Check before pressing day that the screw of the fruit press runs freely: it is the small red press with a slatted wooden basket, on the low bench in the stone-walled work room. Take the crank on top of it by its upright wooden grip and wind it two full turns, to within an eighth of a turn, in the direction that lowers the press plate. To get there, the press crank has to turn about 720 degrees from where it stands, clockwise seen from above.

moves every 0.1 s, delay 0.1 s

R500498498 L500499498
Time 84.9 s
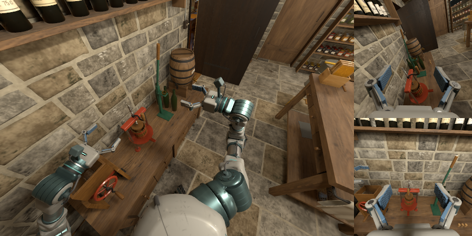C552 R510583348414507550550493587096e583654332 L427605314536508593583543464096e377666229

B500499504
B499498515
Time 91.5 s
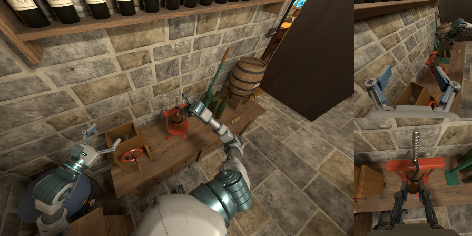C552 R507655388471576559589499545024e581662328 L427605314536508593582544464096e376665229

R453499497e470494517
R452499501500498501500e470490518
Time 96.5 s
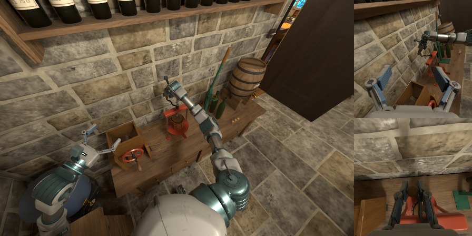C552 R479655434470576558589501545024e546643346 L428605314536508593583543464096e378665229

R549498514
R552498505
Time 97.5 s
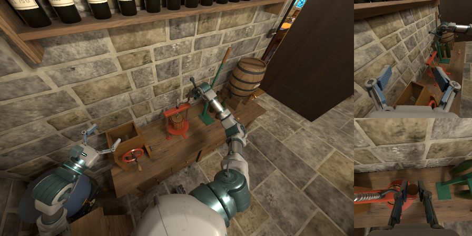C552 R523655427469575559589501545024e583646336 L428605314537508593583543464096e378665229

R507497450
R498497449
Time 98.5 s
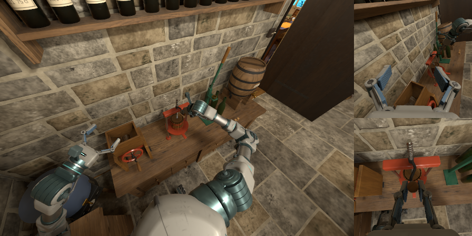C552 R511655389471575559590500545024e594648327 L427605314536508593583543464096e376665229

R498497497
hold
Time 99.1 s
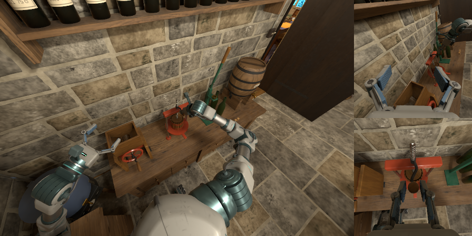C552 R511654389470576559589500545041e593648328 L427605314536508593583543464096e377665229

R502498497500500500518
R504491492501500501500
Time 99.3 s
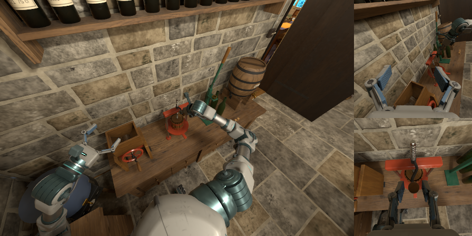C552 R511654389470576558589500546045e593648328 L427605314536508593583543464096e377665229

R507482485501500501525
R511472477502500501500
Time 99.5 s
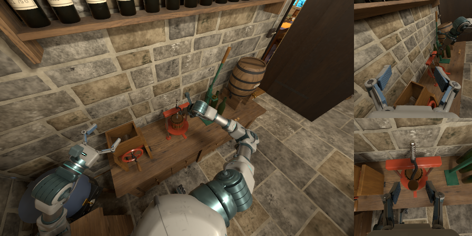C552 R512652387470575559589500546063e595647327 L428605314536508593583543464096e377665229

R514466471503500501518
R515465468503500501500
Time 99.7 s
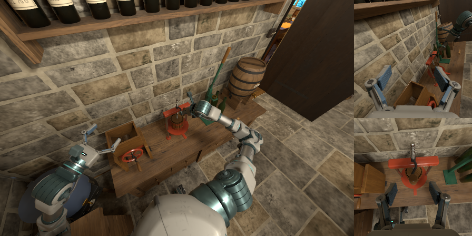C552 R515646382469573561589500545078e598644326 L428605314536508593583543464096e377665229

R515467469502500501500
R512473474501499501500
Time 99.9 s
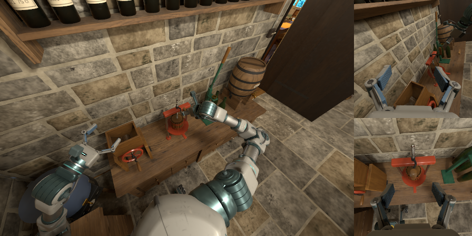C552 R518639375469572562589500545087e602639325 L428605314536508593583544464096e377665229

R508481481e508489495
R504489490500500500500e502497499
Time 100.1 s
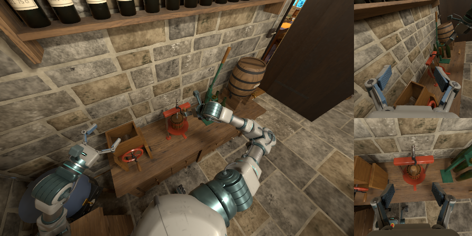C552 R520634370468571563589500546087e606634322 L427605314536508593583544464096e377665230

hold
hold
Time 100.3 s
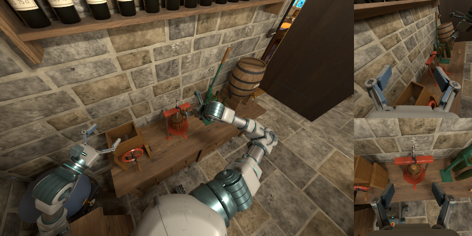C552 R521633369468571563589500546087e607633322 L427605314536508593583544464096e377665229

R500499498
hold
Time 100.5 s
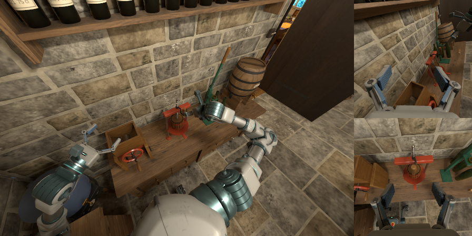C552 R521633369468571563589500546087e607633322 L427605314536508593583543464096e377666229

hold
hold
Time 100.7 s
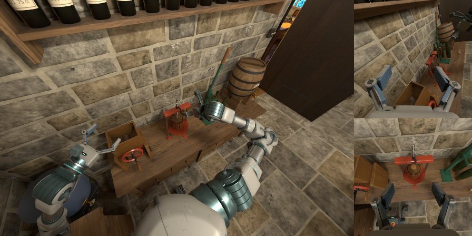C552 R521633369468571563589500546087e607633322 L427605314536508593583543464096e377665229

hold
hold
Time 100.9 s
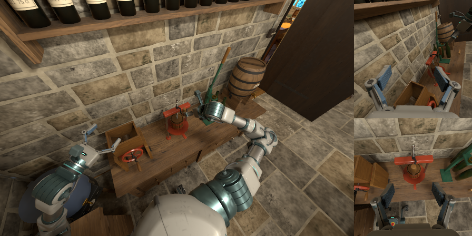C552 R521633369468571563589500546087e607633322 L427605314536508593583543464096e377665229

hold
hold
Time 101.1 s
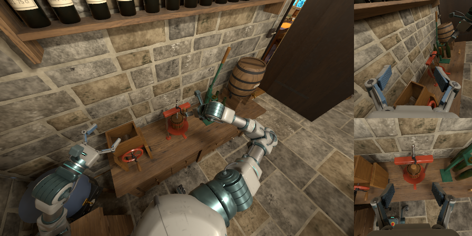C552 R521633369468571563589500546087e607633322 L427605314536508593583543464096e377665229

hold
hold
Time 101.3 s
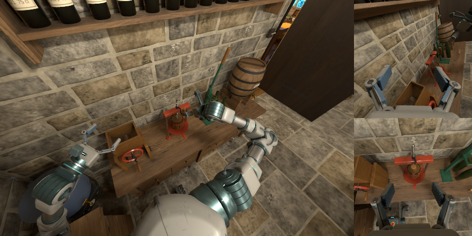C552 R521633369468571563589500546087e607633322 L427605314536508593583543464096e377665229

done
